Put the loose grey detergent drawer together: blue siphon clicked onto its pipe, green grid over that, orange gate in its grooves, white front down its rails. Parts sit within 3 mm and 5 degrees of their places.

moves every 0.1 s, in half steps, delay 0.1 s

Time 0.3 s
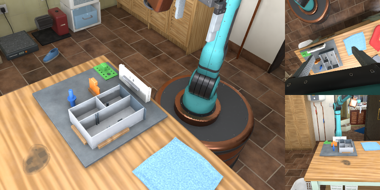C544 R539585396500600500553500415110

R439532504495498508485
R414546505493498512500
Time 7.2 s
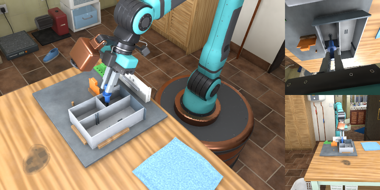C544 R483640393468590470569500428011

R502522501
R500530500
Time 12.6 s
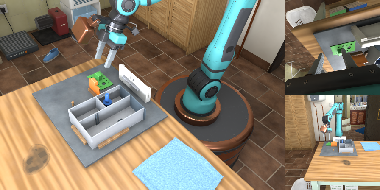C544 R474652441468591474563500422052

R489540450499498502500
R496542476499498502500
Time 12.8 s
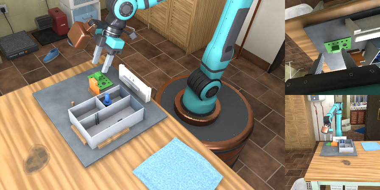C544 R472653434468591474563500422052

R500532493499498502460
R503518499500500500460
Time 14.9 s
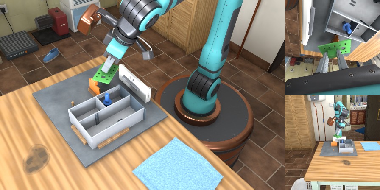C544 R483633410460591514465499406025

R534524452502574499500
R532528456500566497500
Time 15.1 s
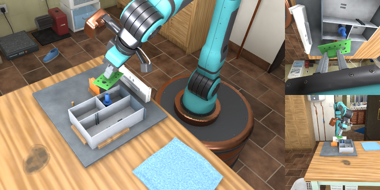C544 R486634406464591523445499417025

R525526468500548497500
R517522480500532497500
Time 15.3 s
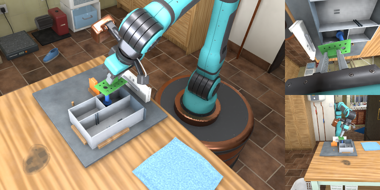C544 R488637402470591529430500429025

R509512492
hold
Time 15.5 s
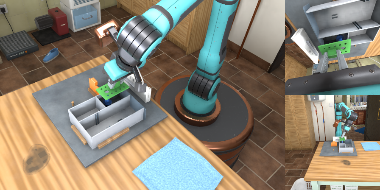C544 R490639400473591532424500435025

R502500501500502500500
hold
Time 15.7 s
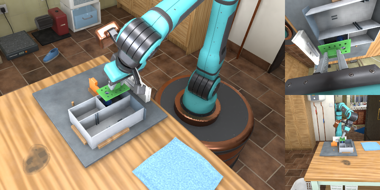C544 R490640399474591533423501436025

hold
R500500504
R500504504
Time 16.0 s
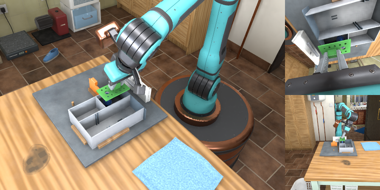C544 R490640400474591533423501437025

R500508504
R501512503
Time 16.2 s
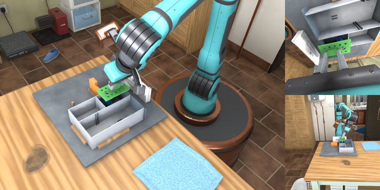C544 R490640400474591533423501437025

R501518503
R501522503
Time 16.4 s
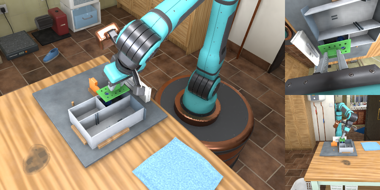C544 R490641400474591533423501437025

R501528503
R501530503
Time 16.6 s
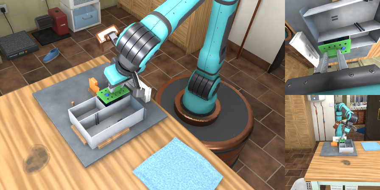C544 R490643400474591533423501437025

R501526503
R501520503
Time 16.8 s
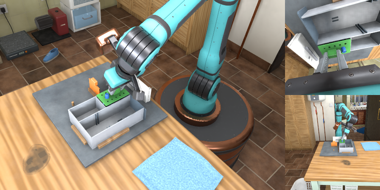C544 R490646400474591533423501437025

hold
hold
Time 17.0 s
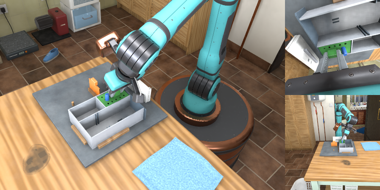C544 R490648400474591533423501437025

hold
R501500503500500500510
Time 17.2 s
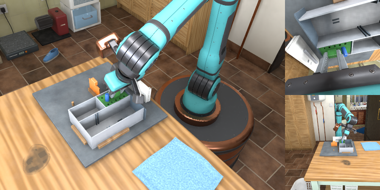C544 R490649400474591533423500437025

R501500503500500500506
hold
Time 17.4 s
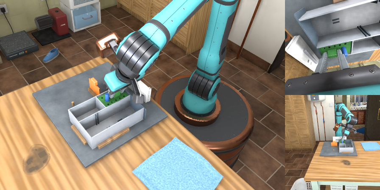C544 R490649400474591533423501437033

hold
R502490501
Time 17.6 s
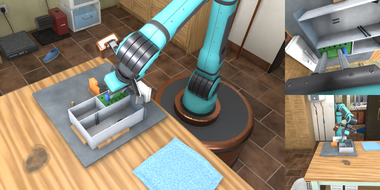C544 R490649400474591533423501437031

R502480501
R502458501
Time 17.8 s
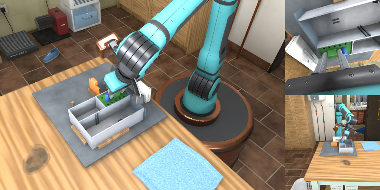C544 R490648400474591533423501437031

R501434503
R494428506500486500500
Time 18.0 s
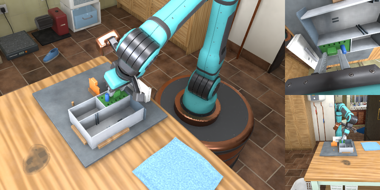C544 R490645400474591533423501437031

R483446513499462502500
R472470520500440500506
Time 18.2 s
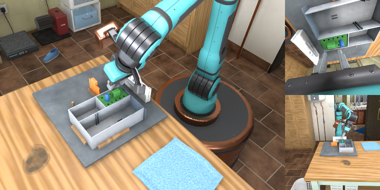C544 R489639400473591532425501434031

R468486523499430502500
R466492523499426501507
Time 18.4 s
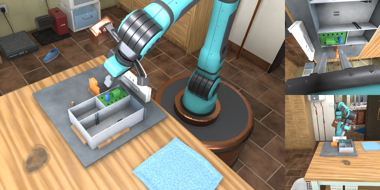C544 R487637402467591526439501421037

R468498521499424501500
R466500522500424503506
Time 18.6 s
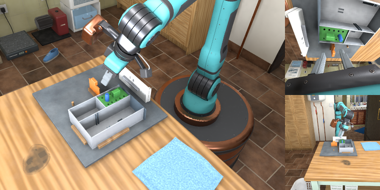C544 R484636403463591518458500409041

R468502520499424503500
R469502519499426503505
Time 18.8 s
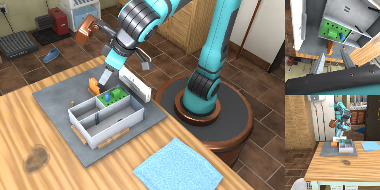C544 R481636405459591509479501402047

R470504519499424502500
R471506521498426502500
